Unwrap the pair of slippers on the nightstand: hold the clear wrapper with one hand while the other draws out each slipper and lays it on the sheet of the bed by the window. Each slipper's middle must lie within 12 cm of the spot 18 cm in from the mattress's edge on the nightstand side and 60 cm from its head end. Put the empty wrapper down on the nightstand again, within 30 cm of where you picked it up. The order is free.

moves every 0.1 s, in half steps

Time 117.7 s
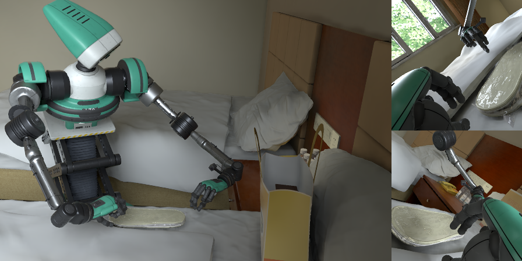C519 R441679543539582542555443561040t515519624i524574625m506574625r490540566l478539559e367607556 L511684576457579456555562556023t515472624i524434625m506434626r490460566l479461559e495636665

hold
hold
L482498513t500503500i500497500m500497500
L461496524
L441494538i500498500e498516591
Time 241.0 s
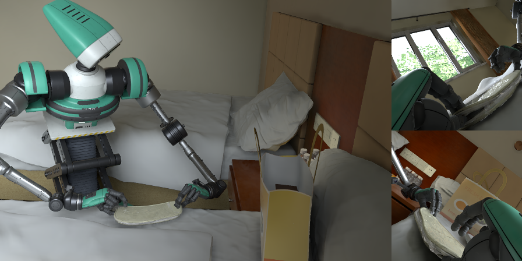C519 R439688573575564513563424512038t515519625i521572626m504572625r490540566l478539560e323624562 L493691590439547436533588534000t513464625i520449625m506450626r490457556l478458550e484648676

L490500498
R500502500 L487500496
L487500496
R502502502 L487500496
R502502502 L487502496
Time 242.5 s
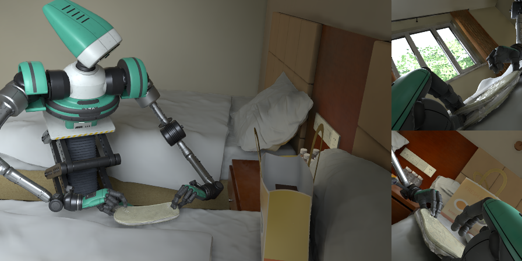C519 R439688573575564513563423512038t515519625i521572626m504572625r490540566l478539560e324624562 L490692589439547436532589533000t513463625i520448626m506449627r490457556l478458550e482649676

R489502496
R485502494
R483502493
R481502493
R479504493
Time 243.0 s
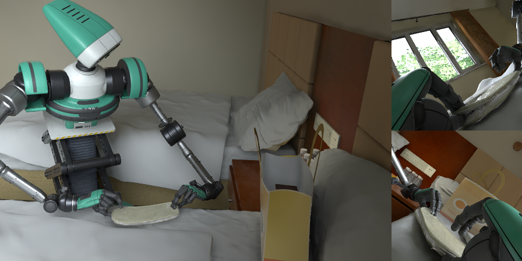C519 R434689572575564513563423512037t515521624i521572626m504572625r490540566l478539560e321623562 L490692589439547436532589533000t513463625i520448626m506449627r490457556l478458550e482649676

R479504493e493488497
R481502493e493488497
hold
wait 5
R502500498
hold
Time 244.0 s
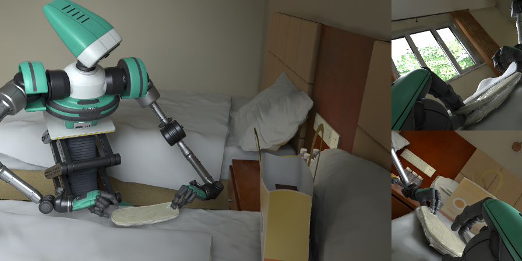C519 R431689571575564513563423512036t515521624i521572626m504572625r490540566l478539560e320621562 L490692589439547436533588533000t513463625i520448626m506449627r490457556l478458550e482649676

hold
hold
R500506498 L496512499
R500508500 L496510499
R506506501
R512502502
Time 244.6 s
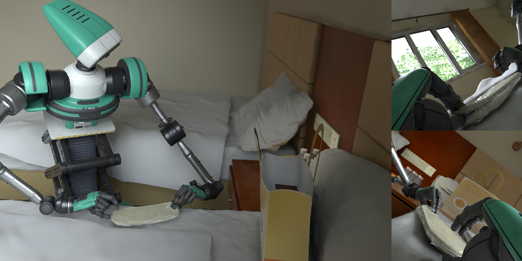C519 R432690571575564513563423512036t515521624i521572626m504572625r490540566l478539560e320622562 L490692589439547436533588534000t513463625i520448626m506449627r490457556l478458550e482649676

R517502503
R519502503
R519500503
R519500503
R517500503
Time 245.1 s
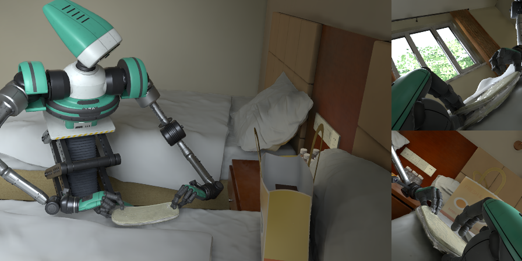C519 R437690572575564513563423512036t515521624i521572626m504572625r490540566l478539560e323624562 L490692589439547436533588534000t513463625i520448626m506449627r490457556l478458550e482649676

R515500504
R509500503
hold
hold
hold
R506500499
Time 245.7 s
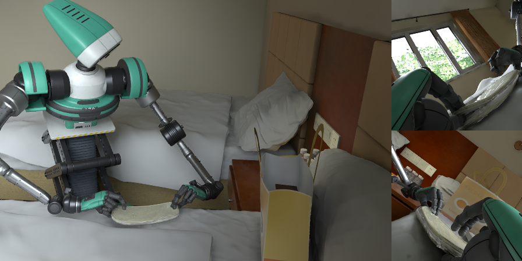C519 R438690573575564513563423512036t515521624i521572626m504572625r490540566l478539560e325625562 L490692589439547436532588534000t513463625i520448626m506449627r490457556l478458550e482649676

R510500500
hold
hold
hold
Rt500506501i501497501m499497501
Ri501494500m499495499
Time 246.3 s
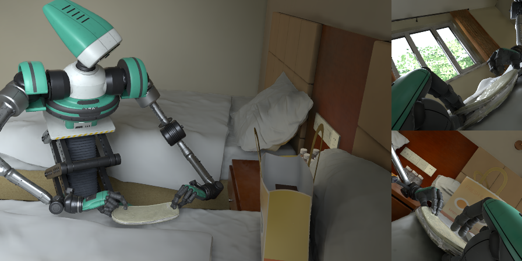C519 R439690573575564513563423512033t515523625i522571626m504571626r490540566l478539560e325625562 L490692589439547436532588534000t513463625i520448626m506449627r490457556l478458550e482649676

Rt500507500i501494499m499494498
Rt500509500i500493499m500494498
Rt501509499i500494498m500495499
Rt501509499i500494499m500496499
R502500500t502509499i500494499m500495499
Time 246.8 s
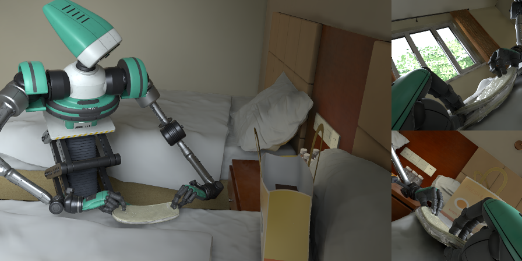C519 R439690573575564513563423512015t516533625i522562625m503563623r490540566l478539560e325625562 L490692589439547436532588534000t513463625i520448626m506449627r490457556l478458550e482649676

Rt501509499
Ri499494498m501495499
R500500500i499494498m501495499
Ri499494498
Rm500495498
Ri500494498m500494498
R498502498
R496502499
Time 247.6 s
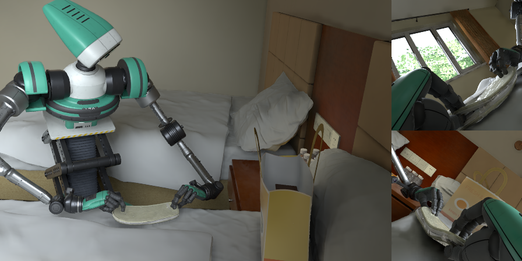C519 R439690573576564513563423512010t516534626i522559624m504559624r490540566l478539560e325625562 L490692589439547436532588534000t513463625i520448626m506449627r490457556l478458550e482649676

R491500497m500494497
R489500496
R487500494
R487502494
R487500496
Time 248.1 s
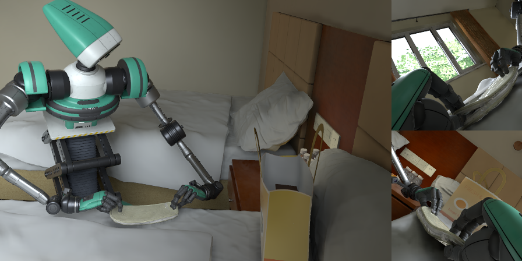C519 R437690572576564513563423512010t516534626i522559624m503558623r490540566l478539560e324624562 L490692589439547436532589533000t513463625i520448626m506449627r490457556l478458550e482649676

R487500496
R485500494
R485502494
R485502494
R485500494
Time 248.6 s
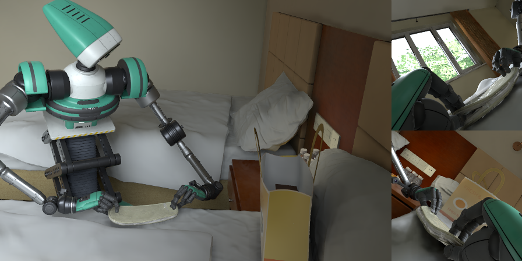C519 R434690571576564513563423512010t517534626i522559624m503558623r490540566l478539560e322623562 L490692589439546436532589533000t513463625i520448626m506449627r490457556l478458550e482649676

R489500496
hold
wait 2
R494500499 L500512500
R491500497
R489502496
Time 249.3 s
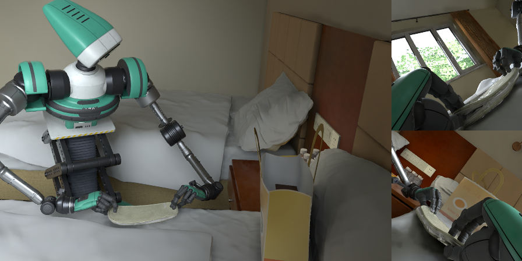C519 R433690571576564513563423512010t517534626i522559624m503558623r490540566l478539560e321623562 L490692589439546436532589533000t513463625i520448626m506449627r490457556l478458550e482649676

R489502496
R490502498
R491500497
R491500497i499495498m501495498
R493500497i499495498m501495498
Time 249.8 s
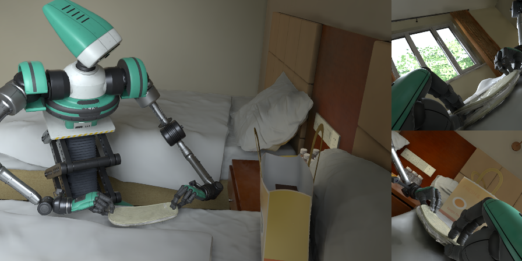C519 R430690570575564513563423512004t517536625i522556623m504555622r490540566l478539560e319622562 L490692589439546436532589533000t513463625i520448626m506449627r490457556l478458550e482649676

R493500497
R493500497m500495498
Ri500496499m500495498
Ri500496499m500495498
Rm500495498
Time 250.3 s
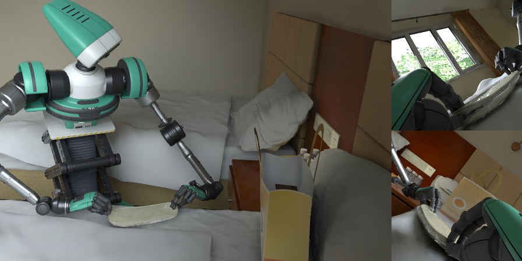C519 R429690570575564513563423512000t517538625i521550621m504549620r490540566l478539560e319621562 L490692589439546436532589533000t513463625i520448626m506449627r490457556l478458550e482649676

Ri499496499m500496498
Ri499496498
R496498499i499496498
R490496500
R486494498 L500512500504502497500
R488494498t501503499 L500512500504504497500
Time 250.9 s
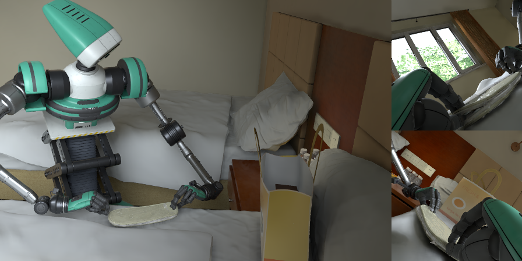C519 R427689570575564513563423512000t516538625i520549621m504546618r490540566l478539560e317620562 L490692589438547437533588533000t513463625i520448626m506449627r490457556l478458550e482649675

L500512500505506495500
R498500500 L500510500505508495500t505469486
L500510500507510495500
L500510500507510493500
L498510500507510493500
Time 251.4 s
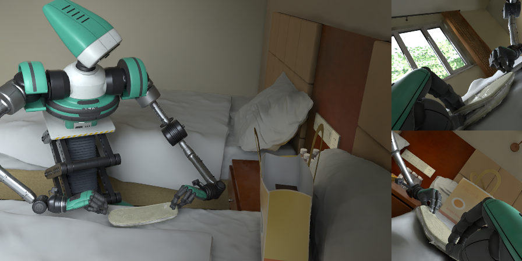C519 R426689570575564513563423512000t516538625i520549621m504546618r490540566l478539560e316620562 L490692589436551443539586533000t513463625i520447626m506449627r490457556l478458550e484647673

L498508500507512495500
L500508500507512495500
L498508500507510495500
L498508502505508495500
L498508502505506495500
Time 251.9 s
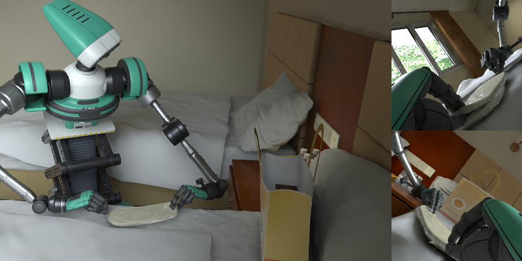C519 R426689570575564513563423512000t516538625i520549621m504546618r490540566l478539560e316620562 L489692589433556451545583533000t513463625i520447626m506449627r490457556l478458550e486645669

L498510502504504497500
hold
hold
Rt501496500i501506503m500506503
Ri500505502m500505503
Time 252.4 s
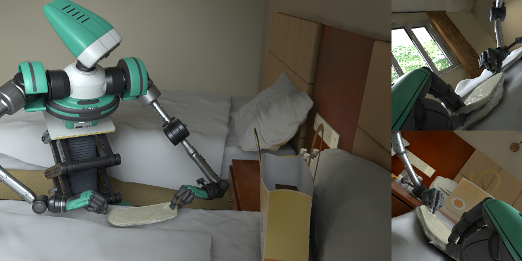C519 R426689570575564513563423512000t516537625i520550621m504548619r490540566l478539560e316620562 L489692589433557452546582533000t513463625i520447626m506449627r490457556l478458550e486645668

Rt500495500m500505503
Rt499494500i500504501m500505502
Rt499493500i500504501
Rt499493500i500504501m500504501
Rt499494500i500504501m500505501
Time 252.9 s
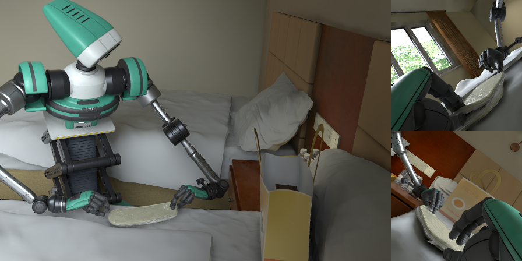C519 R426689570575564513563423512013t516528625i520557624m504556623r490540566l478539560e316620562 L489692589433557452546582532000t513463625i520447626m506449627r490457556l478458550e486645668

Ri500504501
Ri501504501m500505501
Ri500504501m500505501
Ri500504500m500505501
Ri500503500m500505501
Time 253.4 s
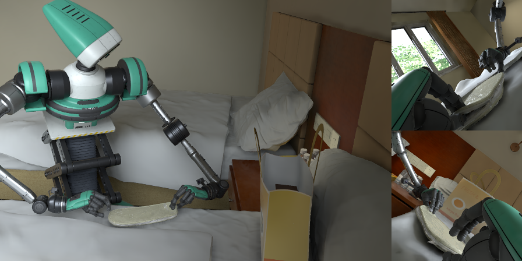C519 R426689570575564513563423512024t515524625i520563625m504563624r490540566l478539560e316620562 L489692589433557452546582533000t513463625i520447626m506449627r490457556l478458550e486645668

R502502498t500501500i500503500m500504501
R507508495i500504501m500504501
R517514493
R523512494
R528506498
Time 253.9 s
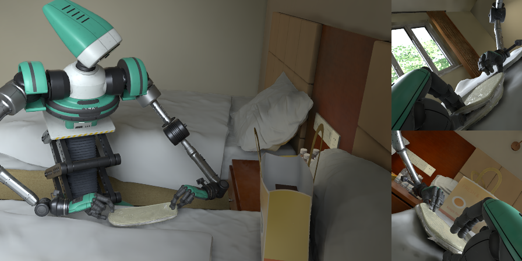C519 R429691568575564513563423512028t515525625i521568626m504569625r490540566l478539560e319622562 L489692589433557452546582533000t513463625i520447626m506449627r490457556l478458550e486645668

R527500502
R527500504
R525500504
R523500505
R514500502
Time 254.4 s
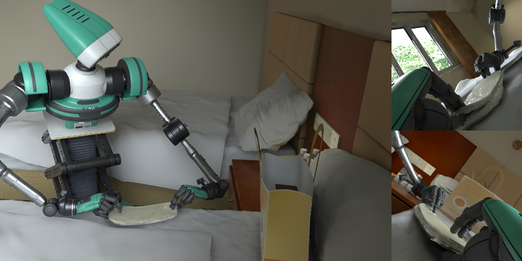C519 R436691569575564513563423512028t515525625i521568626m504569625r490540566l478539560e323624562 L489692589433557452546582533000t513463625i520447626m506449627r490457556l478458550e486645668

hold
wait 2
Rt500505500i501497500m499497501
hold
Rt501506500
Rt501506500i500498500m500497500
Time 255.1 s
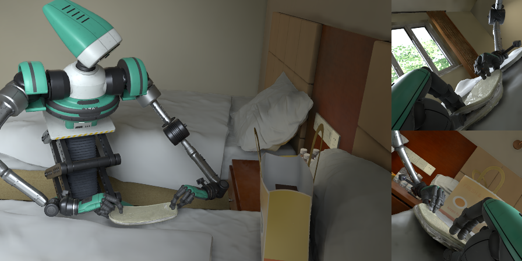C519 R436691569575564513563423512022t516529625i522565626m503566626r490540566l478539560e324624562 L489692589433557452546582533000t513463625i520447626m506449627r490457556l478458550e486645668

Rt501506499i500498500
hold
Ri500498500m500497500
Rt500503500
Ri500498500m501496499
Ri500498500m501496499
Ri500498500
Ri500497500m500496499
R500500502m500496499
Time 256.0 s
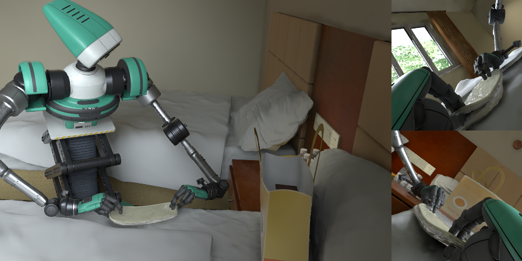C519 R436691569575564513563423512016t516532625i522563627m504563627r490540566l478539560e324624562 L489692589433557452546582532000t513463625i520447626m506449627r490457556l478458550e486645668

R498500510500496500500i499496499m500496499
R495500519500494502500i499495499m500496499
R494498527500492502500m500496499e501492494
R495500531500492502500i500496499m500496499e501492494
R495500533500492502500i500496499m500496499
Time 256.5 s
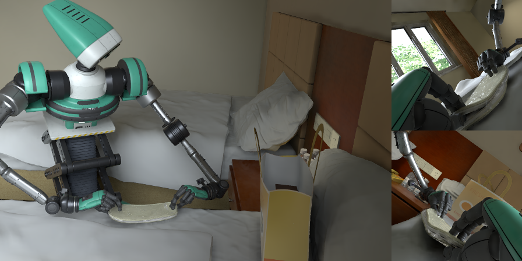C519 R435691576574565517563424515014t517532626i521560626m504560626r490540566l478539560e324623561 L489692589433557452546582532000t513463625i520447626m506449627r490457556l478458550e486645668

R495500533500492502500
R497498533500492502500
R497500533501490504500
R499500531499492504500
R498500527498494502500
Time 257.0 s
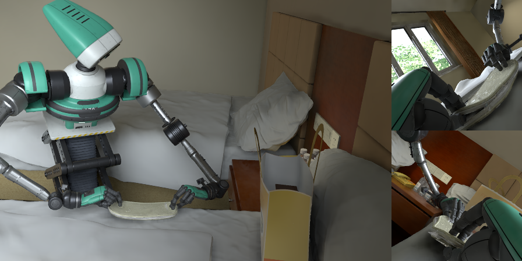C519 R434691584571567522564426520013t517531626i521559626m504559626r490540566l478539560e324622561 L489692589433557452546582533000t513463625i520448626m506449627r490457556l478458550e486645668

R499498516500496500500
hold
hold
hold
Rt500498499i500502500m501503500
hold
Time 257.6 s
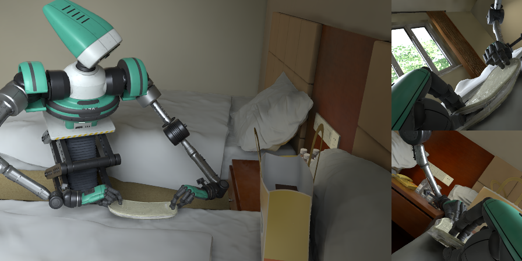C519 R434691585571567523563425521016t517529625i521560626m504561626r490540566l478539560e323622561 L489692589433557452546582533000t513463625i520448626m506449627r490457556l478458550e486645668

Rt499497499
Rt499496499i500502500m500503500
Ri500502500
Ri500502500m500503500
Ri500502500m500503500
Ri500502500
Ri500502500m500503499
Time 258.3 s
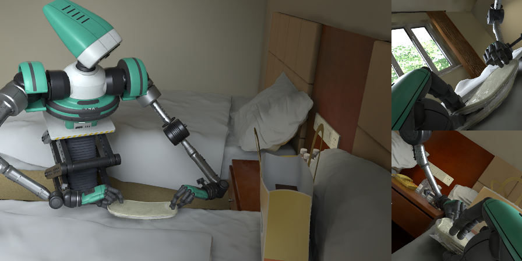C519 R434691585571567523563425521026t516525624i521565626m504566626r490540566l478539560e324622561 L489692589433557452546582533000t513463625i520448626m506449627r490457556l478458550e486645668

Ri500502500
Ri500502500
Ri500502500
R500502498i500502500
R490502498i500502500
R479500497i500502500
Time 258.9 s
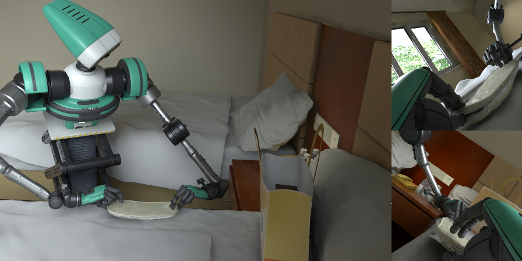C519 R433691585571567523563425521029t516524624i521568626m504568625r490540566l478539560e323622561 L489692589433557452546582533000t513463625i520447626m506449627r490457556l478458550e486645668

R469500495
R466500491
R471502484
R480500477
R489500469
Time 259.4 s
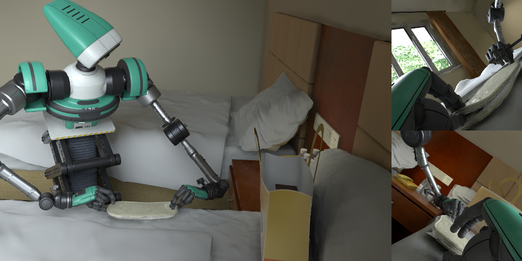C519 R426691582571567523563425521029t516524624i521570626m504568625r490540566l478539560e318619561 L489692589433557452546582533000t513463625i520447626m506449627r490457556l478458550e486645668

R496498464
R498498462
R500498462
R499500466
R500498472
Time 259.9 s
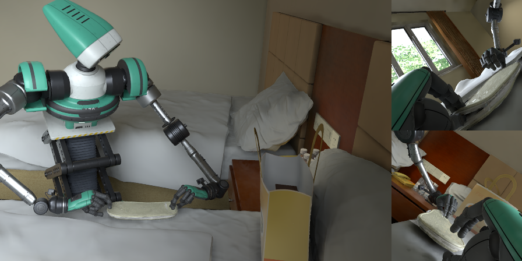C519 R425690573571567523563425521029t516524624i521570626m504568625r490540566l478539560e320617559 L489692589433557452546582533000t513463625i520448626m506449627r490457556l478458550e486645668

R500498484
R501500494
hold
hold
R498500514504504499500
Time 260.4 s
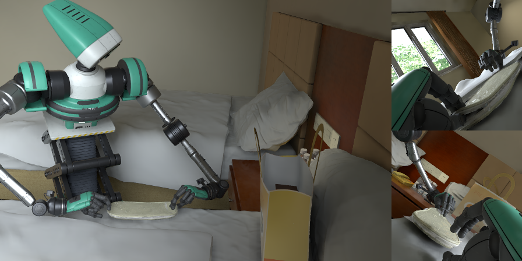C519 R425690571571567523563425521029t516524624i521570626m504568625r490540566l478539560e320617559 L489692589433557452546582533000t513463625i520448626m506449627r490457556l478458550e486645668

R496500529506510499500
R494500541508516499500e474514516
R495500545510518496500e471518523
R496500549512518496500e461534536
R496500551512518496500e448552559
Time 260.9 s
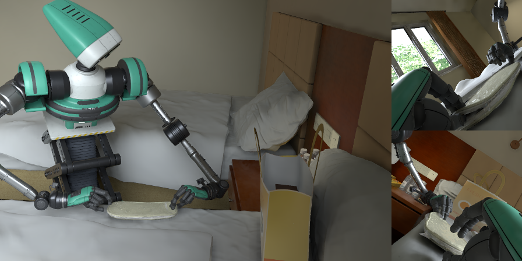C519 R424690582575563518563423505029t516524624i521570626m504568625r490540566l478539560e313622565 L489692589433557452546582532000t513463625i520447626m506449627r490457556l478458550e486645668

R500502551510518496500e447562575
R505502544507516495500e454564582
R510504539507514495500e470558578
R511506531506512497500e482546566
R509500517504508497500e492526540
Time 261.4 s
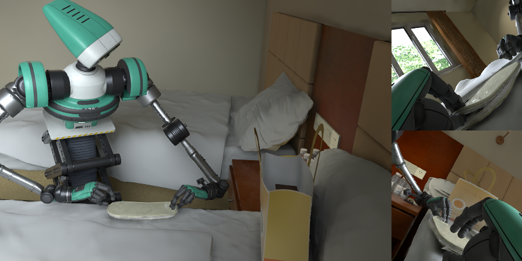C519 R425691592579560513561421493029t516524624i521570626m504568625r490540566l478539560e303636583 L489692589433557452546582533000t513463625i520448626m506449627r490457556l478458550e486645668

hold
hold
hold
R506506501
R510510502
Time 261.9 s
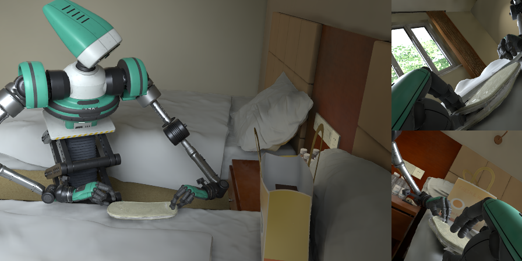C519 R426691592579560512561421492029t516524624i521570626m504568625r490540566l478539560e303638585 L489692589433557452546582533000t513463625i520447626m506449627r490457556l478458550e486645668

R516508501
R520504501
R522502499
R522500497t499499501
R520498497t499498501
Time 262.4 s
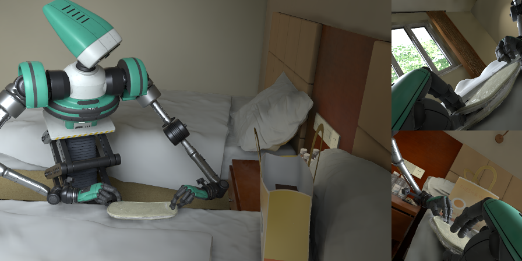C519 R431692592579559512561421492028t516526624i521570626m504568625r490540566l478539560e307641585 L489692589433557452546582533000t513463625i520447626m506449627r490457556l478458550e486645668

R518498499t499498501
Rt499497501
hold
Rt499498500
Rt499498499
hold
Rt499498499
Rt500505500i494496499m501476472
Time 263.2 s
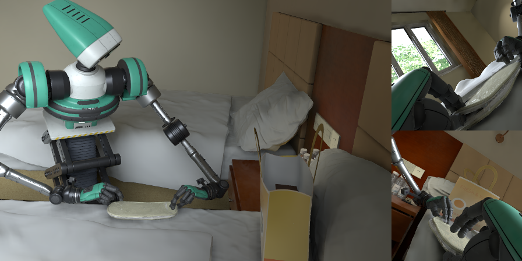C519 R433692592579560512561421492030t515524624i521570626m504568625r490540566l478539560e308642585 L489692589433557452546582533000t513463625i520447626m506449627r490457556l478458550e486645668

R500504498t500504500m502475449
Ri496496499
R500504498t500504500i499495500
R500504498
R500504500t500504500i500496500
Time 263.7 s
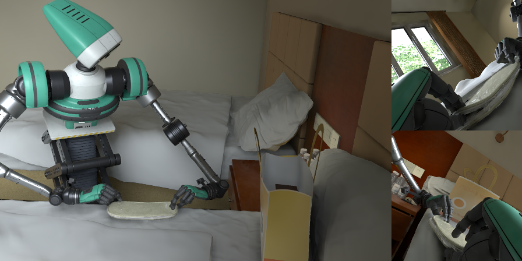C519 R433693592579559512561421492007t515531624i515562626m506543574r490540566l478539560e309642585 L489692589433557452546582533000t513463625i520447626m506449627r490457556l478458550e486645668

R498504500t500504500i501495500
R498504500i501495500
R498504498t500504500i501495500
R498504500t500504500i500494500
Rt500505500i500494500
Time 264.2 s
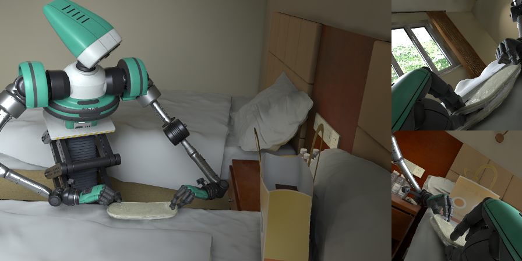C519 R432693592579559512560421492001t515535625i516557627m506543574r490540566l478539560e309642585 L489692589433557452546582533000t513463625i520447626m506449627r490457556l478458550e486645668

Rt500505500i501492499
Rt500506500i502491498
Rt500507499i501495498
Rt500509497i501490497l501500499
Rt501516494i503482493m500500497r500500497l501500497
Rt501515495i503484494
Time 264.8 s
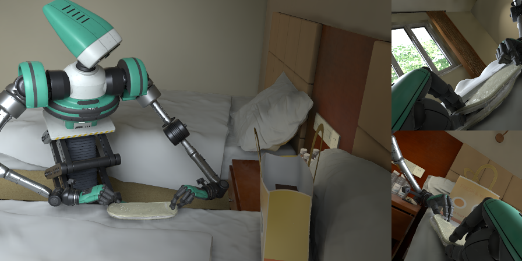C519 R432694592579559512561421492000t515536625i518553626m506543574r490540565l479539559e308642585 L489692589433557452546582533000t513463625i520447626m506449627r490457556l478458550e486645668

Rm500500497r500500497l501500497
Rm500500497r500500497l501500497
Rt501515495i500485494m500500497r500500497
Rt502516495i501484494m500500497r500500497l500500498 Li500495501m498494500
Rt502517495m500500497r500500497l500500498
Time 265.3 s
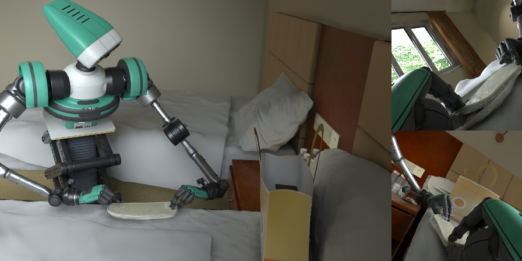C519 R432694592579559512560421492000t515536625i519553626m506544568r490540560l479539555e308642585 L489693589433557452547582533000t513461624i520445626m506447627r490457556l478458550e486645668

Rt502517494i500483493m500500497l500500498 Li500495501m498494500
Rt502518494m500500497r500501498l500501498 Li500495500m499494499
Rt503516495i497488494m500500497 Li500495500m500494499
Rt504516494i497487493m500501498l500501499 Li500495500m500496499
Rt505515494i498486493m500501498r499501499l500501499 Li500496500m500501498
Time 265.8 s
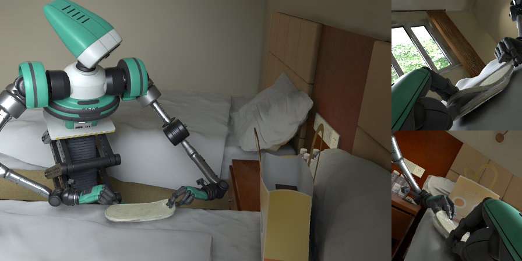C519 R432694592579560512561421492000t510547622i520543623m506544564r490540557l479540552e308642585 L489694589433557453546582533000t516442617i521426629m504429628r490457556l478458550e486645668

Rt507515493i501484491m500501499
Rt508517493i502482490r500501499l500501499
Rr500502499 Lm500505498
Ri503487492
Rt506491504i497512505m500500502r500501501l501500501
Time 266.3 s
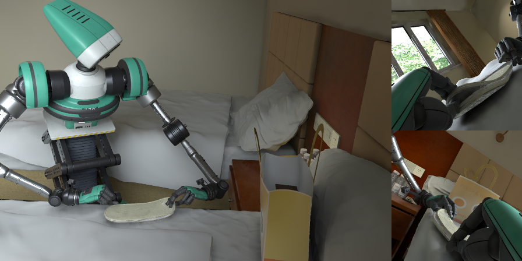C519 R432694592579560512561421492000t509550621i519538620m506545563r490543556l478542551e308642585 L489694589433557453547582533000t517439615i521422629m504427627r490457556l478458550e486645668

Ri498513504m500499505r500499505l501498504
Rt506496503i499508503m500499507r500498506l501498505
Rt507504500i501496498m500499505r500499504
R496498501t509512495i503488494m500500501r499500500l500501500
R492496499t509516492i502485492m500500497r500500497l500501498
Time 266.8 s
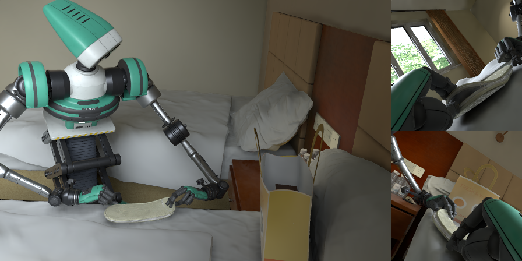C519 R432693592579560512561421492000t508550621i519538620m506544568r490541561l479540555e308642585 L489694589433557453547582533000t517439615i521422629m504427627r490457556l478458550e486645668

R490496500t509515493i502487493r500500497
R490496500m500500497r500501497l500501498
R488496500t508513494m500500497l500501498
R488498500t506490505i498513505m500499500r500500501l501500500
R488500500t505490505i498513504m500499504r500499504l501498503
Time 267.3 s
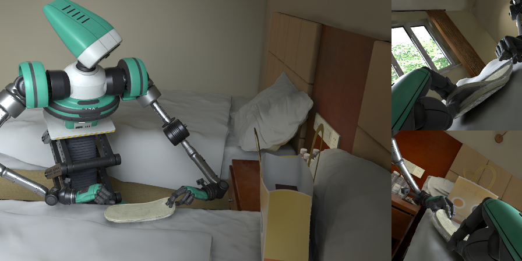C519 R429693591579560512561421492000t508550621i519539621m506545565r490542558l478541553e306640585 L489694589433557453547582533000t517439615i521422629m504427627r490457556l478458550e486645668

R490500502i499512503m500499506r500499505l501498505
R494500501t506498502i500506502m500500504l500499503
Rt506498501m500500501r500500501l500500501
Ri501505503m500500499r500500499l500501499
Rt505497501r500500498
Rm500500499l500500499
Ri501505502 Lt500503502i501494500m502504499r500502505l501502504
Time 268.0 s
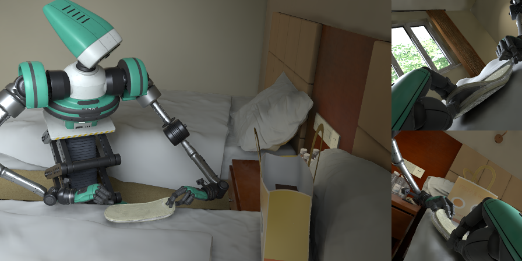C519 R428693591579560512561421492000t509549622i520542621m506544569r490541561l478540556e305639585 L489694589433557453547582533000t517439615i521422629m504427627r490457556l478458550e486645668

R498488500499500504500t503492502i501508503 L498498500t498523510i503482497m503503499r500503510l501503509
R496472501496502511500t503479503i501521505m500500502r500500502l501500502 L496494499
R502458500495502517500t502469503i500534504r500500505l501499503 L496492499m501502499
R510454498493502519500t502470502i499531502m500500505 L496492499t500506501i500499498
R523458494493500519500t501482500i498519499r500500502l500500502 L496494501i500503499
